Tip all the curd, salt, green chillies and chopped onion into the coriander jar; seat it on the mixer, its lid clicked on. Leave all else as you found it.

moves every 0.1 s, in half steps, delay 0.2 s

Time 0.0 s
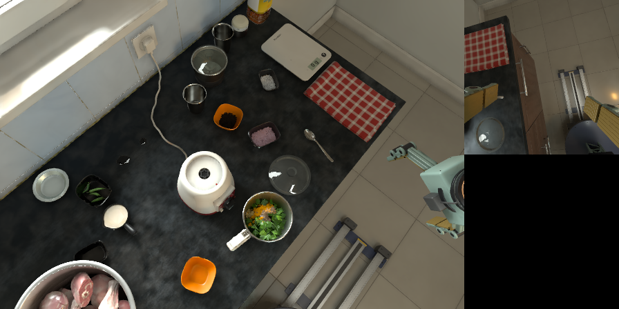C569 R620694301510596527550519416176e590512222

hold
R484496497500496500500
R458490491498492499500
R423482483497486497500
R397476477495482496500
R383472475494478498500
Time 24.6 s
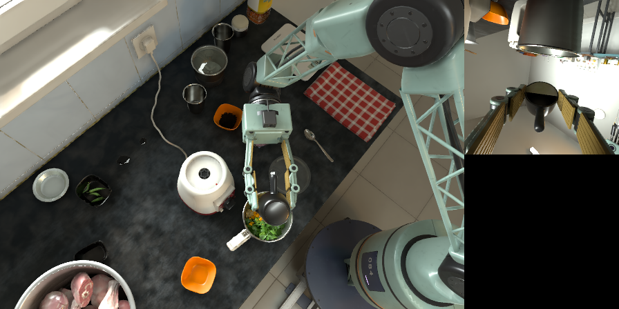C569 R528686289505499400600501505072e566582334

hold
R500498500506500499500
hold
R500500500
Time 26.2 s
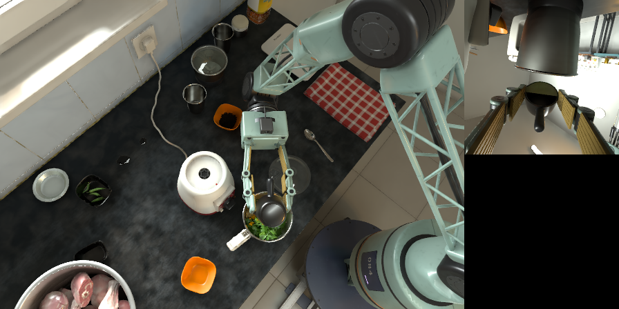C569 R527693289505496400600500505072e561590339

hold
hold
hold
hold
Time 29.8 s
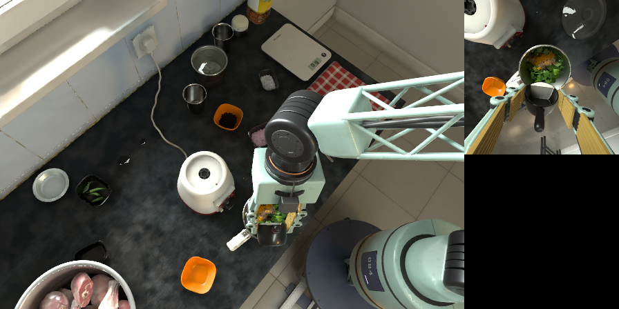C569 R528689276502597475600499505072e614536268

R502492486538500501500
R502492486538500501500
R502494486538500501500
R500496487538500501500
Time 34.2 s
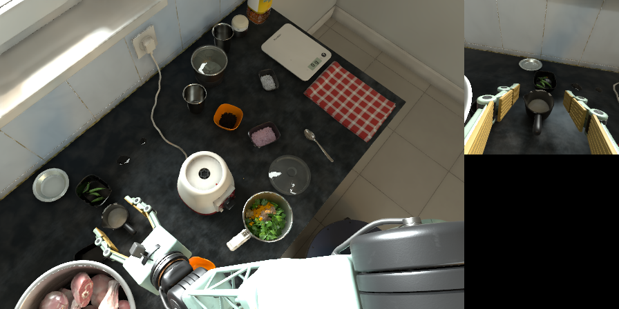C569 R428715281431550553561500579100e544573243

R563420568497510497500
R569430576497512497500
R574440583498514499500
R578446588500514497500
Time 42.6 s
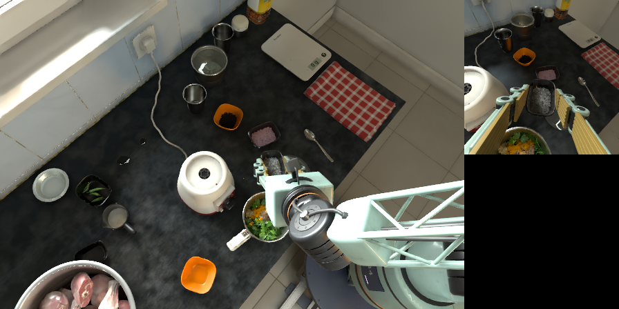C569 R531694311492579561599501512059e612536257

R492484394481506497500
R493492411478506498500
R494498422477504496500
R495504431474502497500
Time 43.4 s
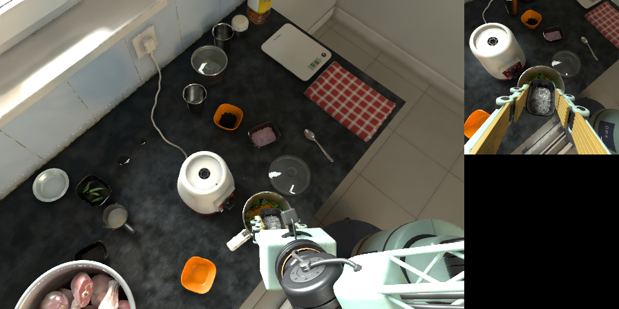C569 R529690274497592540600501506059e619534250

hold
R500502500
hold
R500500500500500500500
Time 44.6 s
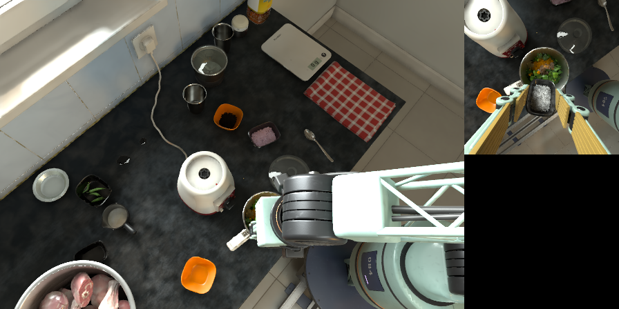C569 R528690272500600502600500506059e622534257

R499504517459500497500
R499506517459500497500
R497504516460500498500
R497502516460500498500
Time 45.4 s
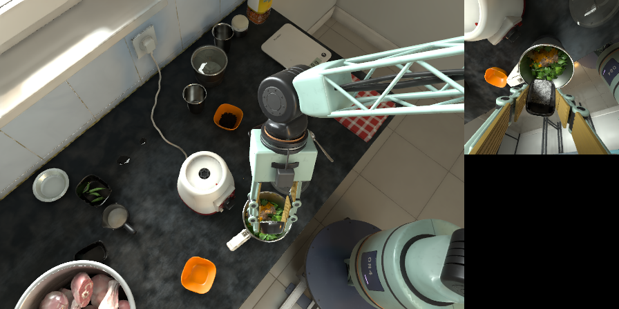C569 R528691279502584446600501505059e605540279

R500504516460500498500
R501506514460500498500
R498508514460500498500
R500508513460498498500
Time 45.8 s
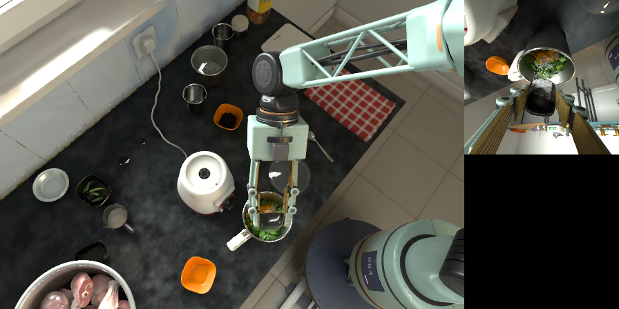C569 R528691282503567426600501505058e593548295

R500510513460498498500
R501508511463500498500
R499508510471500497500
R501504506480500499500
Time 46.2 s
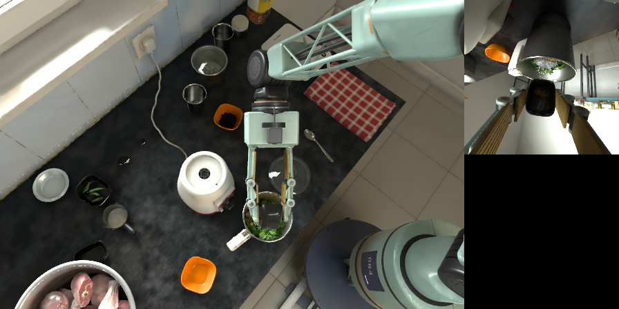C569 R528693285505544410600501505058e581560313

R500502503490500499500
hold
hold
hold
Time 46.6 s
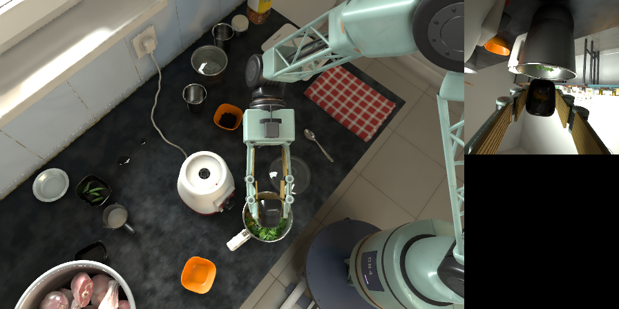C569 R527693286505532405600500505058e574569322

R499498494513500500500
R501494490526500500500
R504490483541498500500
R503490481551500501500
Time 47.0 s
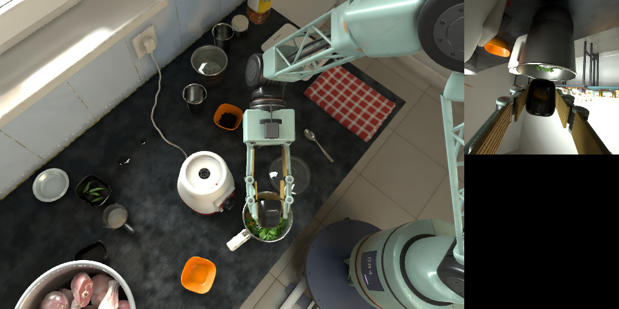C569 R527693285505539408600500505058e577565318

R501492480556500502500
R501494480557500503500
R501496480557500503500
R501496477558500502500
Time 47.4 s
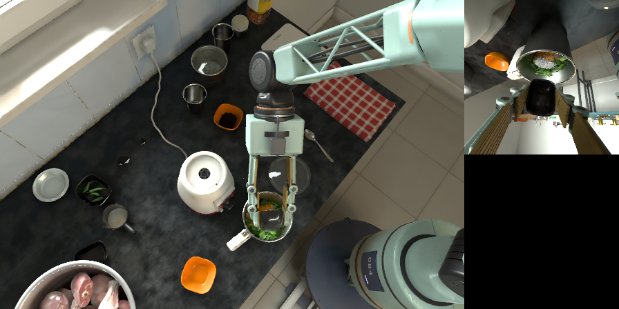C569 R528692281504569428600499506058e592548295

R501498477557500503500
R501498480554500504500
R503496481550500503500
R501494483546500504500
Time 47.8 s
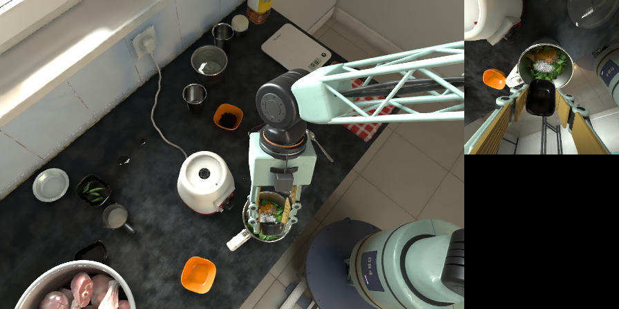C569 R528691277503590457600499506058e605540278

R501494483544500503500
R501494483541500503500
R500496484540500502500
R502496486538500501500
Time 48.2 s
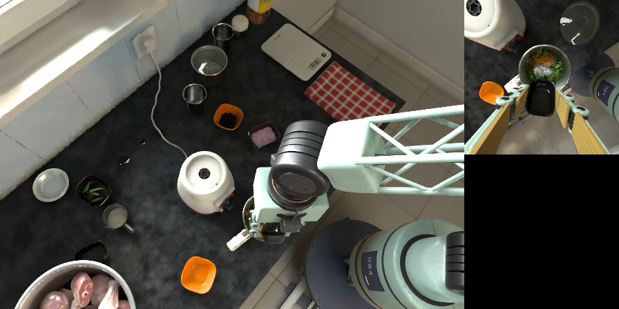C569 R528690274501599489600500505058e618535263

R502496491541500500500
R503496497543500502500
R503498518546498502500
R504498561550498503500
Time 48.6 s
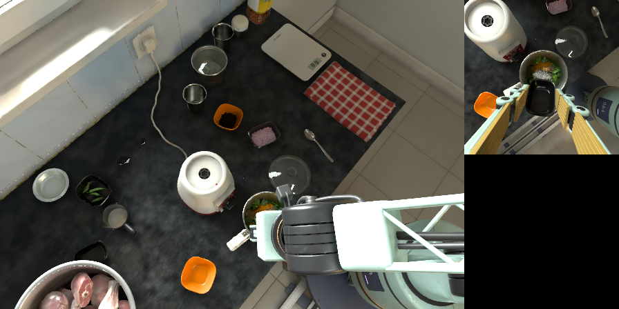C569 R529690271499598519600500505058e622534255

R506500599547498503500
R508506621539496504500
R509516630530494504500
R509526630522494502500
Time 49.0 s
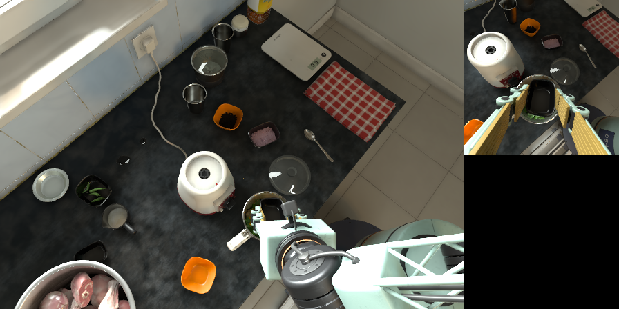C569 R529689285496587549600500507058e619534251

R512530627516494503500
R512532627512492502500
R513532628512492502500
R513532628512494502500
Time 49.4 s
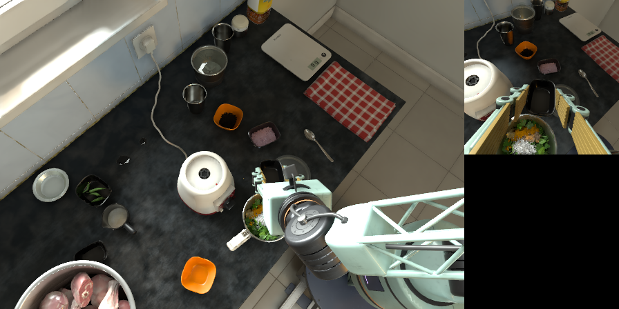C569 R530695311492581558599501512058e613536256

R513530628513494503500
R514532626514494502500
R514532626514494502500
R512532627512494502500
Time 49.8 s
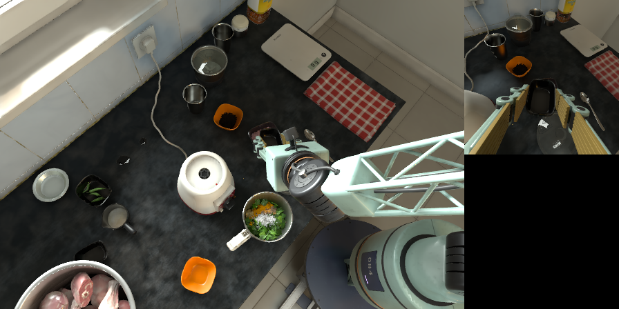C569 R532702337488578562598501518058e607538266

R513530628512494502500
R513530628512494502500
R513532628512494502500
R515532629512494502500
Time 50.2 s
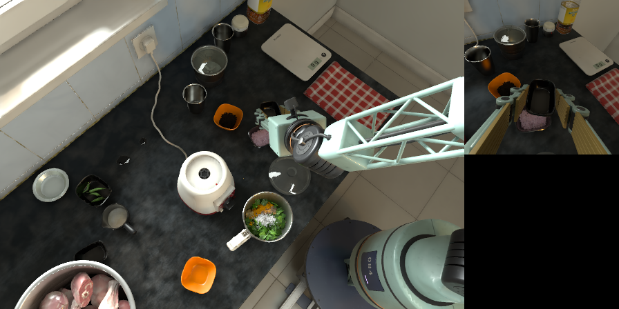C569 R533708363484574566597501523058e599542280

R513532628512494502500
R515532629512496502500
R514540618512496502500
R513550597510496501500
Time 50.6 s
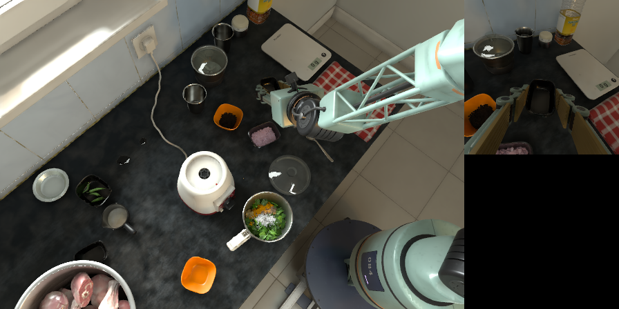C569 R535715389479570569596501528058e593548297

R510558566
R507562535
R505554512
R505540504503500500500
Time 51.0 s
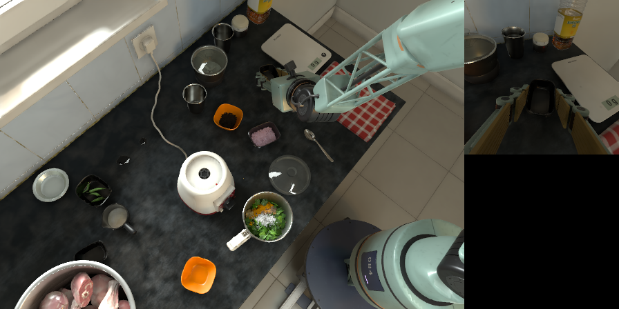C569 R536726406477567571595500531058e587558315

R505526504500500500527
R504512501
R504504501500500500500
hold
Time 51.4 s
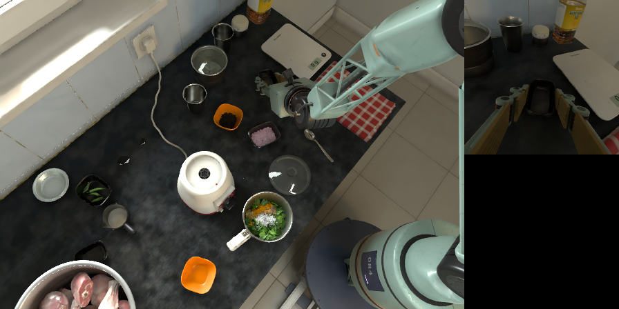C569 R536733406477566572595500530064e581564322

hold
hold
hold
hold
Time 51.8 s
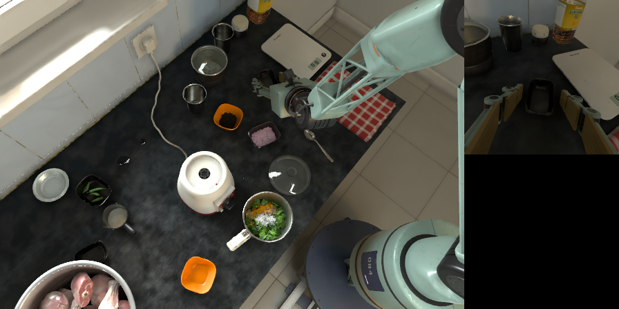C569 R537733406477566572595500531086e581565323

R501472496
R502442491
R503410481
R494402476498500499535
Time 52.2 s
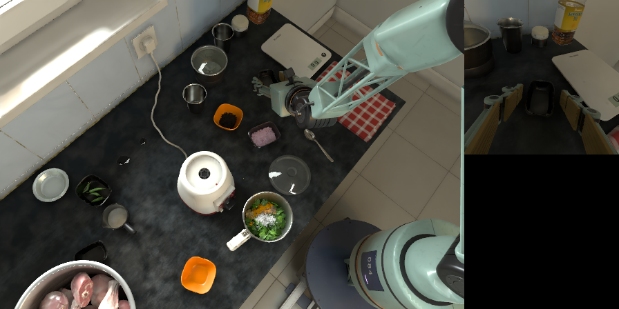C569 R537730406477565572595500531086e582564321

R464414459498494499500
R429438441500490500500
R405462429500488500500
R399470421500486500500
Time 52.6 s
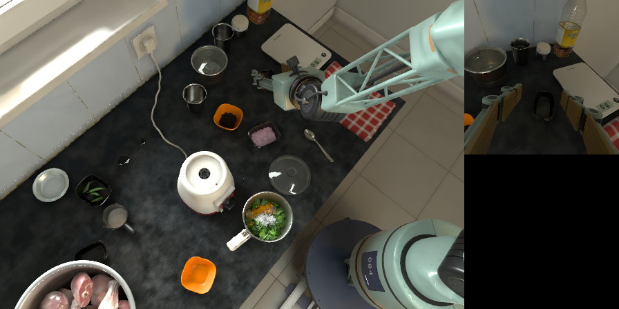C569 R532712399475566571594500533096e594551306

R398478423500484500500
R395480423500482503500
R395484423500482503500
R395486423499482502500
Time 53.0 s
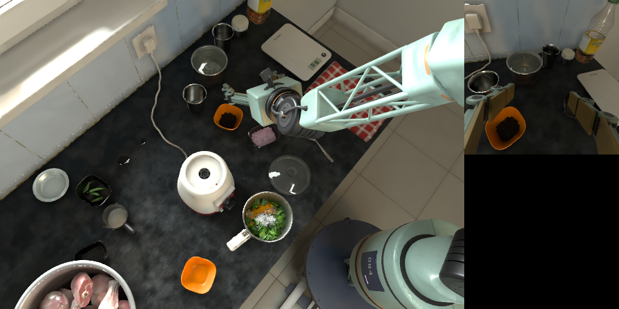C569 R512706383470566569591499541121e590549294

R393490422499482502500
R395490420499482502500
R395492420499482502500
R395494423499482504500
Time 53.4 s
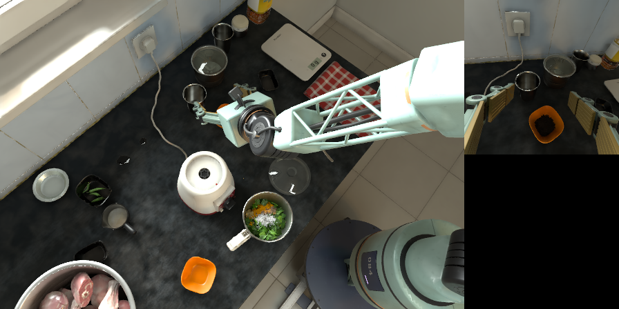C569 R491703366462566565586499551121e584549286

R393496422499480504500
R395496420499480502500
R395494420499482502500
R393496422497482503500
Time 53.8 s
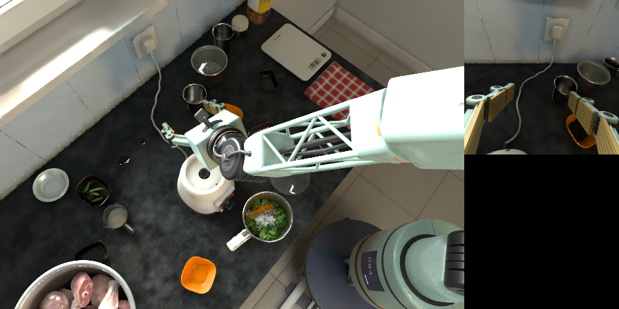C569 R469702349455566560580499560121e577552278

R393498422499482504500
R395498423500482503500
R395502420500480503500
R393506422499480502500
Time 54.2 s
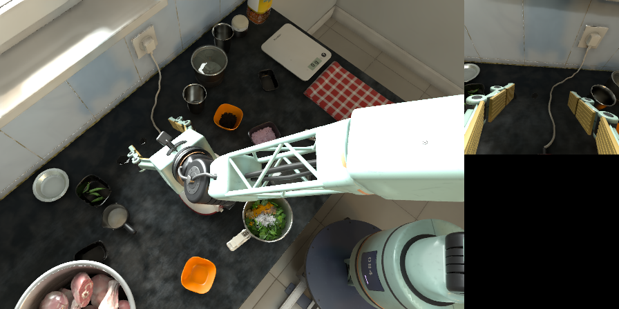C569 R448701332449566555573499569121e568556272

R395508423497482503500
R393512422499482504500
R398514426500482503500
R404516431500484503500
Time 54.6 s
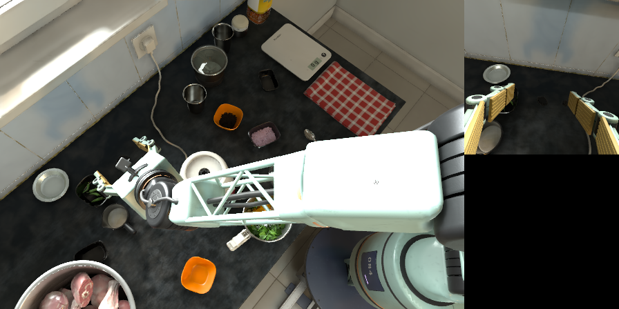C569 R427702315444567549565499576121e559561266

R424516447499486504500
R449512465499490504500
R474504484499492504500
hold
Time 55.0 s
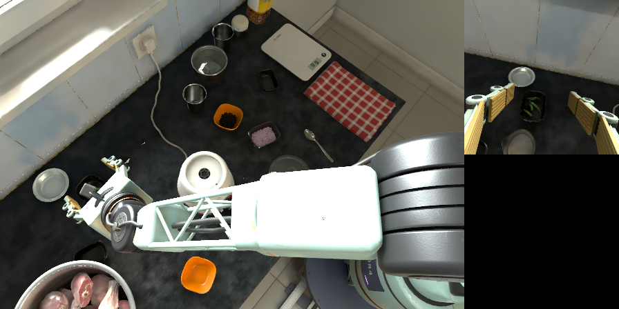C569 R410706302439566544558499582121e548569260

R499500502
hold
hold
hold
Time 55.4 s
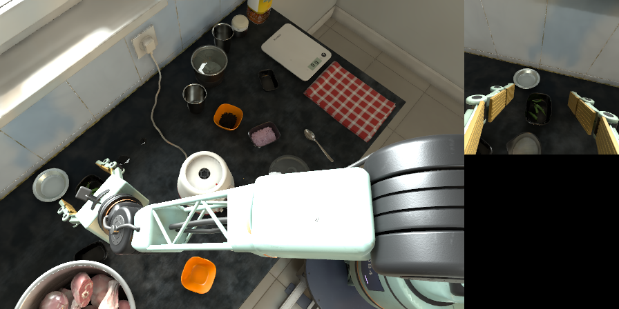C569 R407706300437566542556500583121e547570260

hold
hold
hold
hold
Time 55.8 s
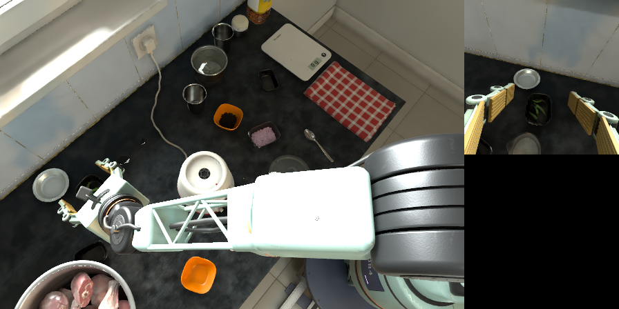C569 R407706301437566542555500583121e547570260

hold
hold
hold
hold
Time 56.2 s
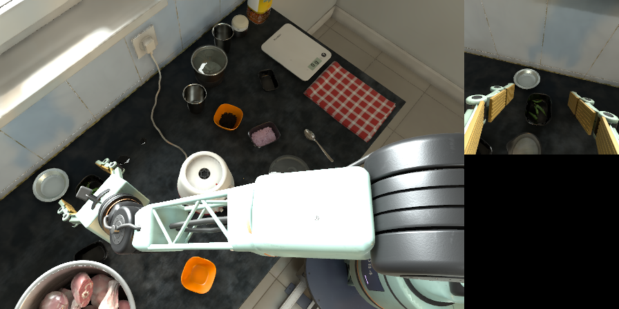C569 R407706301437566542555500583121e547570260

hold
hold
hold
hold
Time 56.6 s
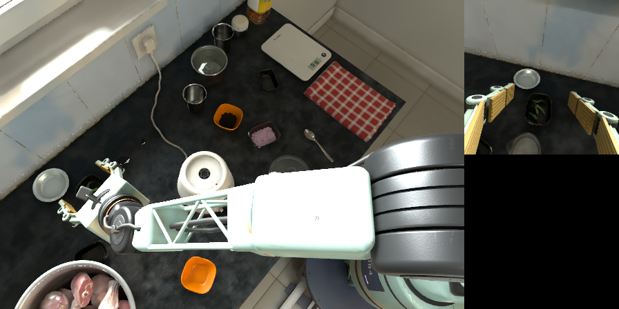C569 R407706301437566542555500583121e547570260

hold
R500504500500500500488
R499520502
R496540505
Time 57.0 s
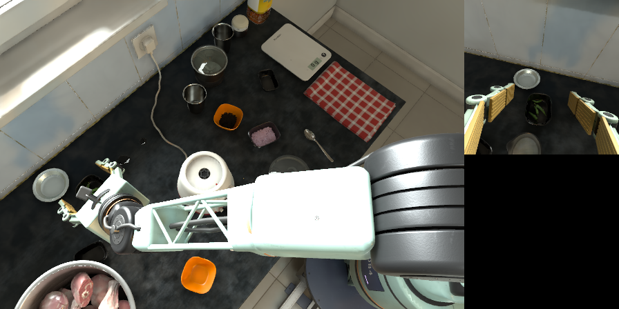C569 R407706301437566542555500583121e547570260

R492562506500502500500
R491574505
R491570505
R492558506
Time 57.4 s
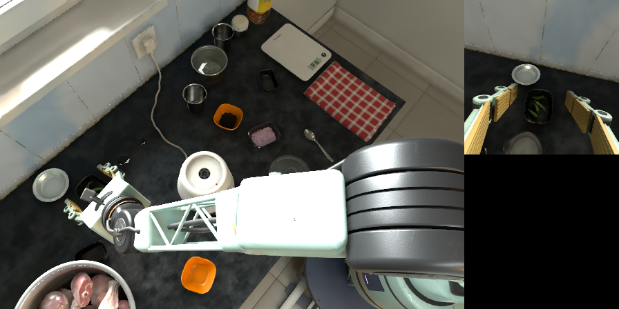C569 R406715301438566542556500583109e543574261

R495548503
R495544503
R495538503
R493530505500500500465
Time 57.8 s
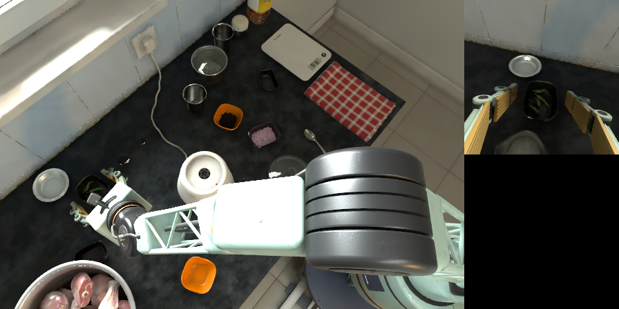C569 R405728302438566542556500583109e535582262

R497520503
hold
hold
R500500500
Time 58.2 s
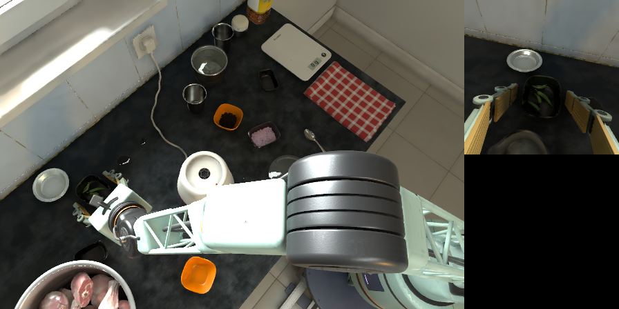C569 R404733303438566542556500583104e531586262

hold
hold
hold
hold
